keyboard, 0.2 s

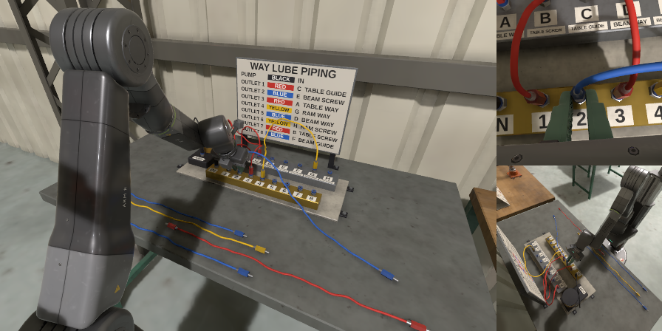R -34 489 763, 24 84 49, 90 1 -44, 13. Base. Camera 1356, 0 53 85, 100 0 0

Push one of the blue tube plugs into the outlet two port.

> z11
